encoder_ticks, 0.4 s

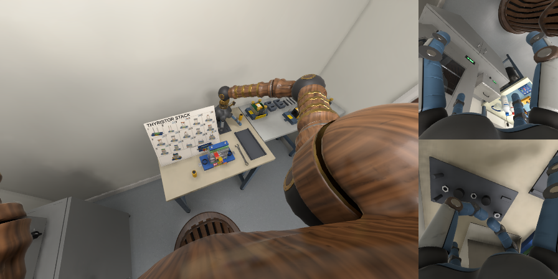R joints 50 83 -116 83 85 -63 -120, 717 -378 45, 0 0 -100, -91 42 0, 4, tips 0 -14 158, 139 0 163, 0 10 156, -139 0 163. L joints 7 110 59 143 -126 -91 -66, 127 525 514, 0 0 -100, 0 -100 0, 195, tips 0 110 179, 110 0 179, 0 -110 179, -110 0 179. Torso joints 476. Base. Head -22 55. Camera 104 -28 850, 53 -22 -82, -38 -93 0
2622,2988,728,2994,3014,1327,688,4,0,-14,158,139,0,163,0,10,156,-139,0,163,2129,3304,2725,3675,613,1017,1298,195,0,110,179,110,0,179,0,-110,179,-110,0,179,476,0,0,2048,1797,2673

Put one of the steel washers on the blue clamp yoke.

2599,2960,722,2974,2994,1338,704,17,0,-19,163,146,0,158,0,19,163,-146,0,157,2129,3304,2725,3675,613,1017,1298,195,0,110,179,110,0,179,0,-110,179,-110,0,179,476,0,0,2048,1798,2673
